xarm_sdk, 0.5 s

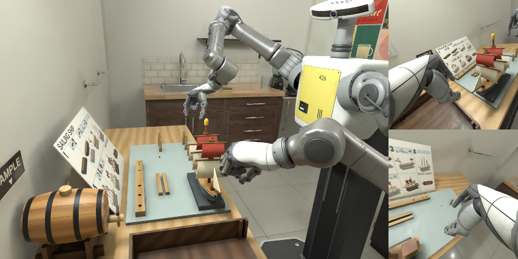R 562 -157 240, 19 18 -97, 68 -73 -1, 38, tips 12 14 134, 16 88 136, 7 47 80, -11 43 72. L 529 310 218, 14 -45 -88, -88 35 -32, 20, tips 14 -26 134, 16 -76 136, 7 -47 80, -11 -43 71. Base. Camera 721 843 536, -15 -93 -34, -99 15 2
right.set_servo_cartesian([562.4, -157.4, 240.2, -179.6, -15.0, 42.6])
right.set_gripper_position(309)
right.move_thumb(12.5, 13.7, 134.5)
right.move_index(16.5, 88.2, 135.8)
right.move_middle(7.1, 46.9, 80.1)
right.move_ring(-10.5, 43.5, 71.9)
left.set_servo_cartesian([529.0, 309.7, 218.3, -160.1, -20.0, -118.9])
left.set_gripper_position(163)
left.move_thumb(14.4, -25.6, 134.3)
left.move_index(16.3, -76.3, 135.8)
left.move_middle(6.6, -47.1, 79.9)
left.move_ring(-10.8, -43.3, 71.0)
base.move(0.0, 0.0, 0.0)

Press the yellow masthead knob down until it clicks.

right.set_servo_cartesian([563.0, -161.0, 239.4, -180.0, -14.8, 42.9])
right.set_gripper_position(306)
right.move_thumb(13.0, 14.1, 134.5)
right.move_index(16.5, 88.4, 135.8)
right.move_middle(7.1, 46.9, 80.0)
right.move_ring(-10.5, 43.4, 71.9)
left.set_servo_cartesian([529.3, 310.8, 218.2, -160.1, -20.0, -118.9])
left.set_gripper_position(160)
left.move_thumb(14.2, -25.6, 134.3)
left.move_index(16.1, -75.7, 135.7)
left.move_middle(6.5, -47.3, 80.2)
left.move_ring(-10.8, -43.2, 71.0)
base.move(0.1, 0.1, 0.0)
